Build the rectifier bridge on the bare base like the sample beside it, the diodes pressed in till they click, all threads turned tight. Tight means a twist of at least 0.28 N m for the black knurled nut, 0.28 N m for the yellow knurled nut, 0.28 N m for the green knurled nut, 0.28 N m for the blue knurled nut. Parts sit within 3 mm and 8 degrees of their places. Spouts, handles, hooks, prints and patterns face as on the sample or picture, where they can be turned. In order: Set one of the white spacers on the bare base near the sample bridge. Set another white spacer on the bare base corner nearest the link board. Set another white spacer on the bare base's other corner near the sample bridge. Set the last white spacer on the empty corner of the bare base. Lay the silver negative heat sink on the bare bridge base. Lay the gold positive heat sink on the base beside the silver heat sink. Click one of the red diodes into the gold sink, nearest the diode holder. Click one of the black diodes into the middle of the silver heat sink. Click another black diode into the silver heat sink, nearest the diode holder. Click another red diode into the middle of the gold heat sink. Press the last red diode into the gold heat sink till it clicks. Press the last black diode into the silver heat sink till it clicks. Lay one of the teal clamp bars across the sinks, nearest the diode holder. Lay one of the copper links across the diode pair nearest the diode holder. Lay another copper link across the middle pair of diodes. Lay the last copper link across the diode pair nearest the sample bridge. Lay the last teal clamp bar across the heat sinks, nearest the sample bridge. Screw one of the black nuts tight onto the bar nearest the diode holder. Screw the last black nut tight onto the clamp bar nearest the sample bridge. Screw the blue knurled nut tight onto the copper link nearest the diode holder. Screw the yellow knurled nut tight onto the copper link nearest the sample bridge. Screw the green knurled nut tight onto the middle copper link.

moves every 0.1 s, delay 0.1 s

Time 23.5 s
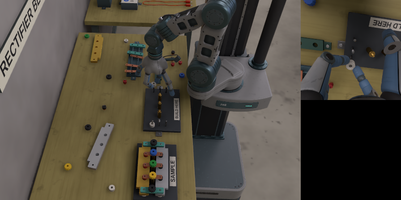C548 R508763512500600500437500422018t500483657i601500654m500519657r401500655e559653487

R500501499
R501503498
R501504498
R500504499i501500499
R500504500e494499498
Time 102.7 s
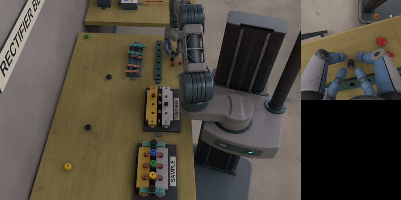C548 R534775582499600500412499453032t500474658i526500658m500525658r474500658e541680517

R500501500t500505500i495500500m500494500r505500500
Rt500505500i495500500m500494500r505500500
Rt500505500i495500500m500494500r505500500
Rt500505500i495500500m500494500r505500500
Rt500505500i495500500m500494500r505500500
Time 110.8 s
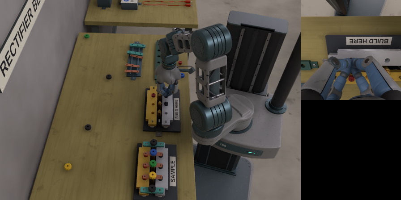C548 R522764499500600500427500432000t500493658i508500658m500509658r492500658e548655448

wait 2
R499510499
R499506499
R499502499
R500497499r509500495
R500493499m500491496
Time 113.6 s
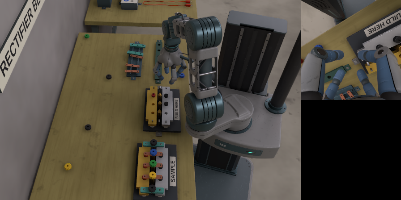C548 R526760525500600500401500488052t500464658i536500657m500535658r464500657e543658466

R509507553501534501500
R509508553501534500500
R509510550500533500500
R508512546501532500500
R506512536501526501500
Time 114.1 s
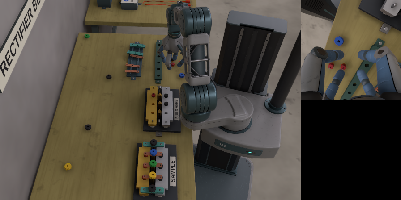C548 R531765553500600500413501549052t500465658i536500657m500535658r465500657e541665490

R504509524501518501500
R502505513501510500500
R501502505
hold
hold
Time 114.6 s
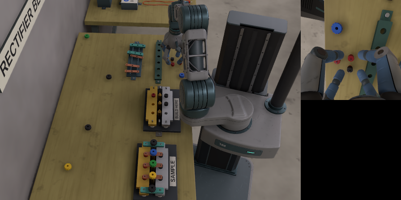C548 R532768560500600500423500564052t500465658i536500657m500535658r465500657e541668497

hold
hold
R500507498t500505500i495500500m500495500r505500500
R500514498
R500515499t500505500i495500500m500495500r505500500
R500512500t500505500i495500500m500495500r505500500
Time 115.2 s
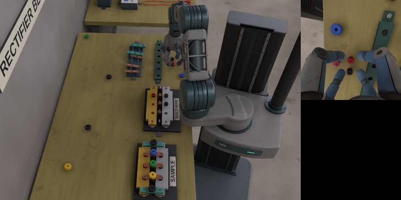C548 R532772559500600500423500563044t500469658i532500657m500532658r469500657e540669498

R500508500t500505500i495500500m500495500r505500500
R500505500t500505500i495500500m500495500r505500500
Rt500505500i495500500m500495500r505500500
Rt500505500i495500500m500495500r505500500
Rt500505500i495500500m500495500r505500500
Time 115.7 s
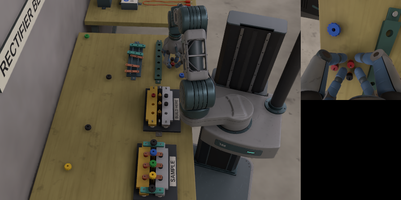C548 R532775559500600500423500563029t500477658i525500657m500525658r476500657e540670499

Rt500505500i495500500m500495500r505500500
Rt500505500i495500500m500495500r505500500
Rt500505500i495500500m500495500r505500500
Rt500505500i495500500m500495500r505500500
Rt500501500i495500500m500499500r505500500
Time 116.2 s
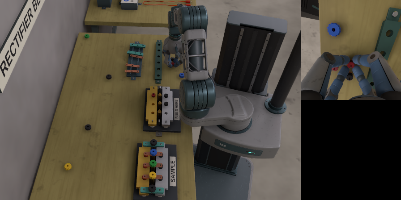C548 R532775559500600500423500563015t500484658i518500658m500518658r482500658e540670499

Rt500502499i498500499m500497499r502500499
Rt500506497i494500496m500492496r507500496
R500497500t500509495i489500493m500487493r512500493
R500491499t500510495i486500493m500485492r515500492
R498483493
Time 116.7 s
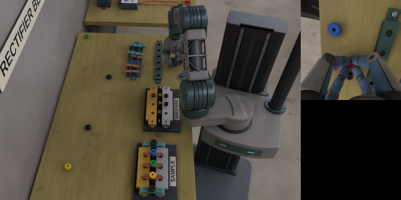C548 R532773559500600500423500563013t500485657i516500657m500517657r484500657e540670498

R495478486i487500494
R491473475500501500500
R488471466499502500500
R486475459499503500500
R485482456
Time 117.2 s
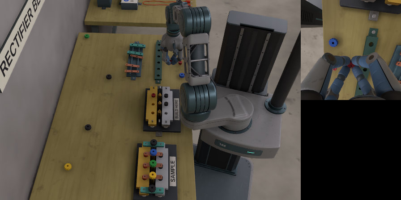C548 R527760545500600500424500566012t500485657i516500657m500517657r484500657e541662481

R484489454500502500500
R484494454500502500500
R484498454499502500500
R485500455499503500500
R485500455
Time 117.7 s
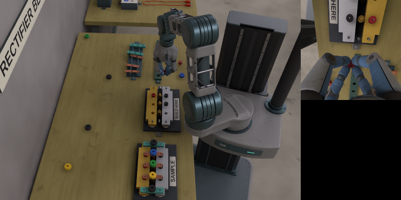C548 R519757520500600501427499569012t500485657i516500657m500517657r484500657e543657460

R484500455499502500500
R484500455499502500500
R484501455500502500500
R485503457500502500500
R487506462499502500500
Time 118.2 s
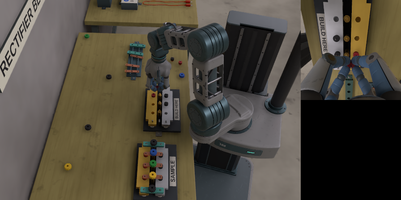C548 R510757495500600501430499572012t500485657i515500657m500517657r484500657e547655445

R490511472
R494514482499501500500
R497512492
R499509498
R500505500
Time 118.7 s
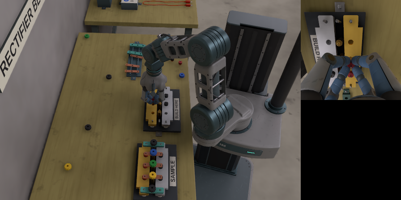C548 R507763487500600500431500573012t500485657i515500657m500517657r484500657e546655444

hold
hold
R501501500t500511495i485500492m500483491r516500491
R501503500t500514492i480500488m500478487r521500487
R500504500i479500488m500477487r522500487
R500504501t500514492
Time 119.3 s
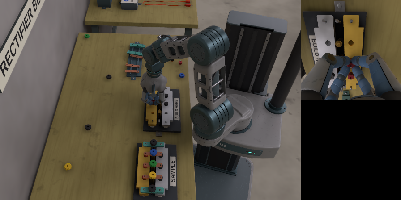C548 R508764487500600500431500573012t500486657i515500657m500517657r484500657e546655444

R500504500i479500488
R501504500
R500505500
R500506500
R500504500
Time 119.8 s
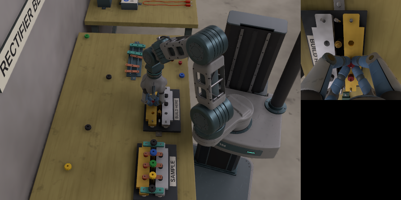C548 R507766487500600500431500573012t500486657i515500657m500516657r485500657e545655445

R500503500500500500500
hold
R500503500
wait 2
R500502500t500507496i489500494m500488494r511500494
R500501500t500499500i500500499m500499500r501500500
R500500500t500498500i502500500m500502500r498500500
R500499500t500496500i504500500m500504500r496500500
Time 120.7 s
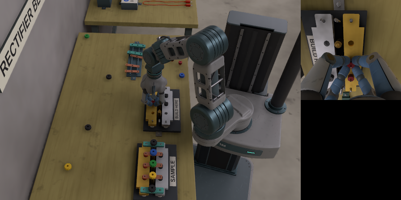C548 R508766487500600500431500573015t500484657i517500657m500518658r483500657e545655445

R500495500t500496500i504500500m500504500r496500500
R500491500m500503500r497500500
R500491500t500497500
R500493500i501500500r499500500
R500496500i501500500r499500500
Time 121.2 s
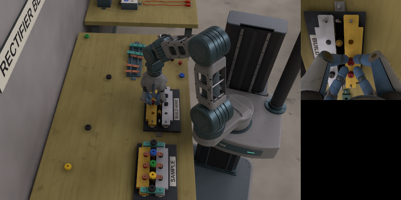C548 R508762487500600500431500573024t500479657i521500657m500522658r479500657e547655443

hold
hold
Rt500504500i496500500m500495500r505500500
hold
Rt500504500m500495500r505500500
Rt500504500i496500500m500494500r505500500
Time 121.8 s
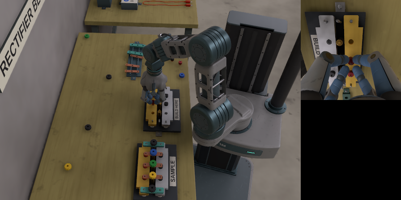C548 R508762487500600500431500573016t500482657i518500657m500517658r483500657e547655443

Rt500504500i496500500m500495500r505500500
Rt500504501i496500501m500494500r505500500
Rt500504501i496500501m500494500r505500500
Rt500505500i495500500m500494500r505500500
Rt500506499i494500499m500494499r506500499
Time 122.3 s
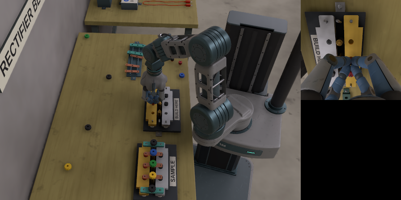C548 R508762487500600500431500573004t500488658i513500658m500511659r488500658e547655443

Rt500507499i493500499r506500499
Rt500504499i495500499m500496498r504500498
R500501500t500506497i492500496m500490495r509500496
R500502501t500507496r510500495
R500503500t500509495i487500493m500485493r514500493
R500504499t500514492i481500488m500478487r520500488
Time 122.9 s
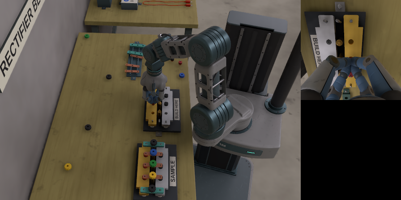C548 R507762487500600500431500573000t500492658i509500658m500508658r492500658e547655443

R500506499t500518489i475500483m500471481r526500482
R500509499500500500500t500514492i482500489m500477486r519500488
R500512499t500509495i487500493m500483490r513500492
R501514499t500505498i494500497m500489495r507500497
R502516498m500490495
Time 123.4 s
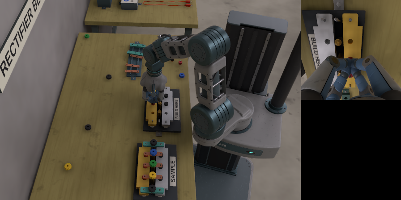C548 R507763488499600501431498573000t500493657i507500656m500507658r495500656e546655444

R502517497
R500515499
hold
hold
R500510499
R500505499
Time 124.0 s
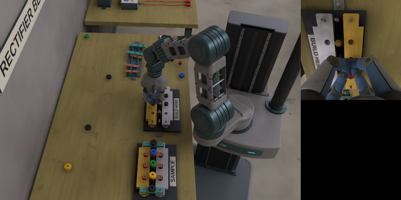C548 R507764487499600501431499573000t500493657i508500657m500508659r494500657e546655444

R500501499
R500498499
R500494499
R500489499t500505498i494500498m500491495r506500497
R500485500t500505498i495500498m500492496r506500497
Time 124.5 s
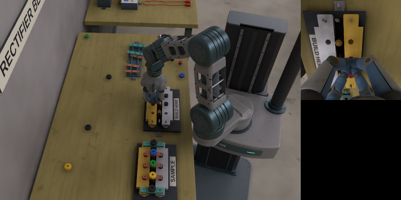C548 R507762487500600500431500573000t500491659i509500658m500509660r492500658e547655442

R500484500m500492495r506500497
R500490500t500505497i495500497m500492495r506500497
Ri495500498m500492496r506500497
R500500500t500506497r506500497
hold
R501500501m500492496r505500497
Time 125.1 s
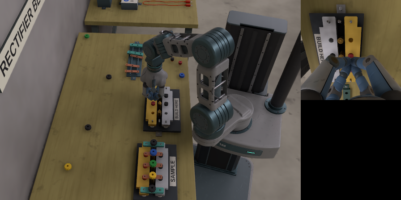C548 R507757487500600500431500573004t500489659i511500659m500512660r490500659e549654440

R503501506500501500500t500499499i502500499m500500498r498500499
R506502514500503500500t500485499i515500499m500514498r484500499
R511503526500504500500t500474501i523500499m500522498r476500499
R516504537500506500500t500480499i521500499m500521498r478500499
R520504544500507500500
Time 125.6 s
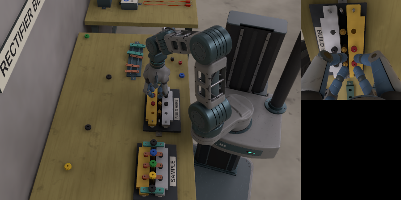C548 R512758497499600500436500577044t500467659i530500658m500529658r470500658e547655446

R522504546500507500500
R522504547501507500500t500499499
R521505547501507499500
R522505548500507499500
R522505548500507500500
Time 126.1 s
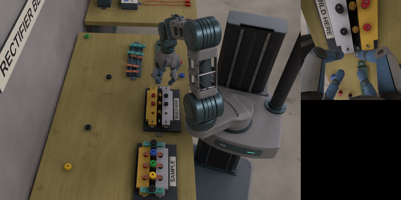C548 R524760523500600500446500584052t500465657i535500657m500535657r465500658e543657464

R522505547501507500500
R522505547501507500500
R521505547501507500500
R521506547500506500500
R520509544501506500500
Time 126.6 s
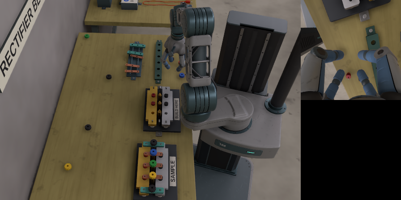C548 R536763549500600500457500591052t500465657i535500657m500535657r465500658e543662486

R518511539501507500500
R514510529501505500500
R509508519501503500500
R504504509
hold
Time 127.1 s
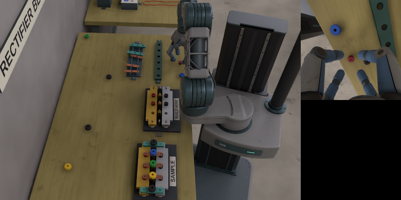C548 R542768563500600500465500594052t500465657i535500657m500535657r464500658e544667499

hold
hold
hold
R500508499499500500500t500505500i495500500m500495500r505500500
R500515499
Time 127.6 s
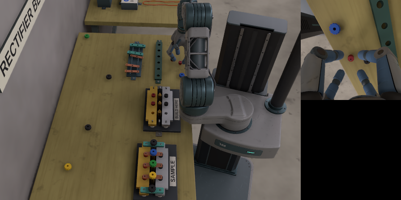C548 R542769562500600500465500594050t500466657i534500657m500535657r465500658e544668500

R500515500t500505500i495500500r505500500
R500512500t500505500i495500500m500495500r505500500
R500508500t500505500i495500500m500495500r505500500
R500505500t500505500i495500500m500495500r505500500
R500502500t500505500i495500500m500495500r505500500
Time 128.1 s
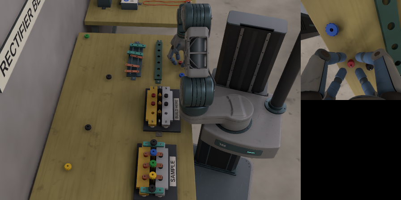C548 R542775562500600500465500594034t500474657i527500657m500527657r473500658e544670502

Rt500505500i495500500m500495500r505500500
R500500500t500505500i495500500m500495500r505500500
Rt500505500i495500500m500495500r505500500
Rt500505500i495500500m500495500r505500500
Rt500505500i495500500m500495500r505500500
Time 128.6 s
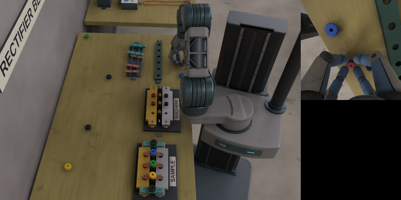C548 R542775562500600500465500594019t500482657i519500657m500520657r480500658e544670502

Rt500505500i495500500m500495500r505500500
Rt500501500i495500500m500499500r505500500
Rt500502498i497500498m500496498r503500498
R500500500t500506496i492500495m500491495r508500495
R500496500t500509496i487500493m500486493r513500493
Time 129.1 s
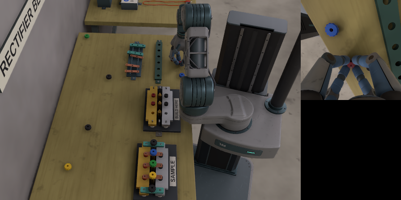C548 R542775562500600500465500594014t500484657i516500657m500517657r483500658e544670502

R499491499t500509496i487500493m500486493r514500493
R497484493r513500493e500495487
R494478485500498500500e499493477
R490473473500496500500e498486467
R486471464500495500500
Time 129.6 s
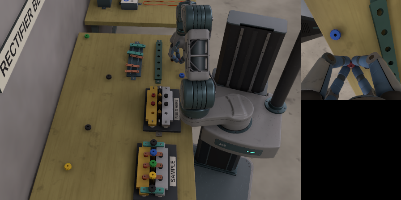C548 R539765556500600500462500592013t500485657i516500657m500517657r484500657e544666493

R483476457500494500500
R481481452499494500500
R480488450499494500500
R481495452499494499500
R481499452499494499500
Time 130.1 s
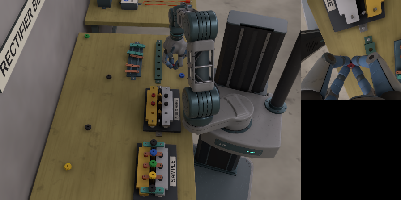C548 R529757531500600500452500588013t500485657i516500657m500517657r484500657e543658469

R481499452499494500500
R481499451500494500500
R480500451500494500500
R480500452499494500500
R481500452499494500500
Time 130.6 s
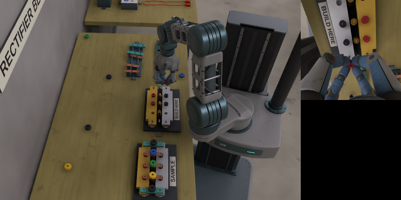C548 R519756505500600500442500582013t500485657i516500657m500517657r484500657e547654449

R481500452499494500500
R481501452499494500500
R482504455499494500500
R483506460500494501500
R488510470500496501500
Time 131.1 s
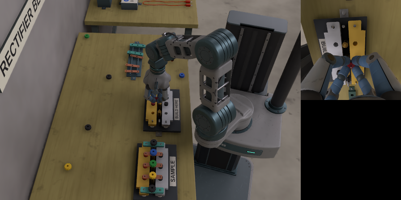C548 R509758480500600500434500575013t500485657i516500657m500517657r484500657e552654437

R493514480499498500500
R496513491499499500500
R498509498
R500504500
hold
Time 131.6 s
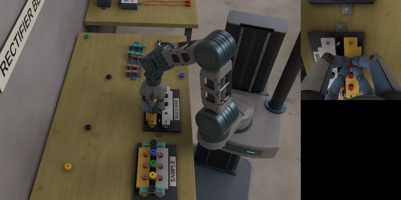C548 R507763475500600500432500573013t500485657i516500657m500517657r484500657e550654437

hold
R501502500t500510495i485500492m500484491r515500492
R501504500t500513493i480500489m500479488r520500489
R501505500t500514493i479500488m500478488r521500488
R500504500
R500503500
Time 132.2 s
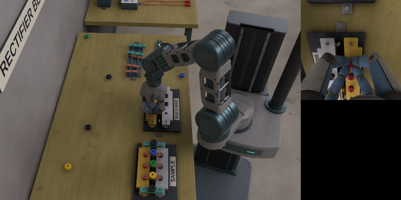C548 R507765475500600500432500573012t500486657i515500657m500516657r484500657e549654438

R500504500m500478487
R500505500
R500506500
R500504500
R500502500
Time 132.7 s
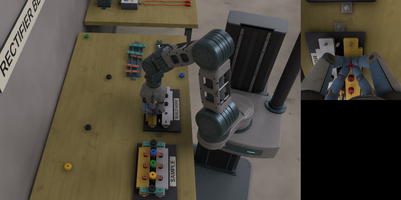C548 R507766475500600500432500573012t500486657i515500657m500516657r485500657e549654439

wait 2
R500501500t500507497i489500495m500489495r511500495
Rt500500501i499500500m500501500r499500500
R500500500t500498500i502500500m500502500r498500500
R500498500t500496500i504500500m500504500r496500500
R500495500t500496499i504500499m500504499r496500499
R500491500
R500491500t500497500i502500500m500501500r498500500
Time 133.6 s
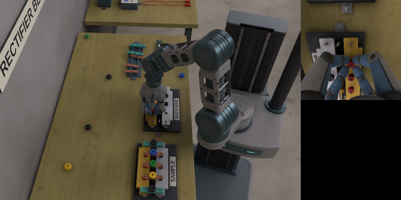C548 R507765475500600500432500573021t500481657i520500657m500521657r480500657e550654437

R500493500
R500496500i501500501m500500501
hold
hold
Ri501500500
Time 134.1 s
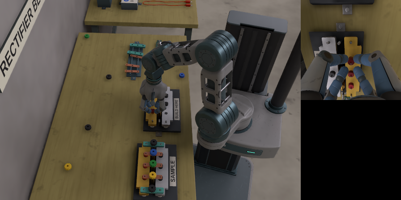C548 R507762475500600500432500573024t500479657i522500658m500522658r479500657e551654437

Rt500504500i495500500m500495500r504500500
hold
Rt500505500i495500500m500495500r504500500
Rt500505500i495500500m500495500r504500500
Rt500505500i495500500m500495500r504500500
Rt500505500i495500500m500495500r504500500
Rt500505500i495500500m500495500r504500500
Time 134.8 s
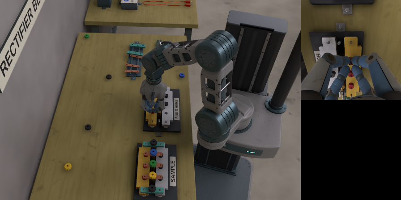C548 R507762475500600500432500573008t500487657i514500658m500514658r485500657e551654437

Rt500505500i494500500m500495500r504500500
Rt500505500i494500500m500494500r504500501
Rt500505499i493500499m500494499r505500500
Rt500505499i494500498r507500499
R500501500t500507497i489500495m500490495r508500496
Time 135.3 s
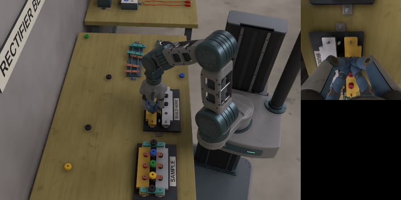C548 R507762475500600500432500573002t500490659i511500660m500511660r488500659e551654437

R500502500501500501500t500515492i478500487m500479488r519500489
R500503500t500522486i468500478m500469479r529500480
R500504500t500522486i469500478m500467477r529500479
R500506501r526500482
R500509501t500518488i474500482m500473481r520500486
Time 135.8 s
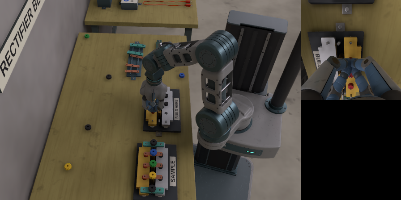C548 R507762475499600501432499573000t500492658i506500658m500508658r495500655e551654437

R501512499t500515491i480500487m500478486r515500491
R501514499t500511494i486500491m500484490r509500495
R501516499t500507497i491500495m500490494r503500499
R500515500m500490495
R500516500
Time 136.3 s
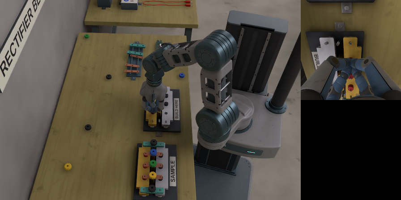C548 R507764475499600501432498573000t500493658i506500657m500507658r495500654e550654437

hold
hold
R500510500499500499500
R500506500
R501502500
R501498500
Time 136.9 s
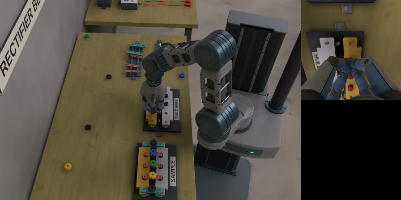C548 R507764475499600500432499573000t500492658i507500658m500508659r495500655e550654437

R500494500i491500496m500490495
R500489501t500507496i492500496m500491495r502500499
R500484500t500507497i493500497m500491496r502500500
R500484500t500507497i493500497m500491496r501500500
R500490500t500507497i494500497m500491496
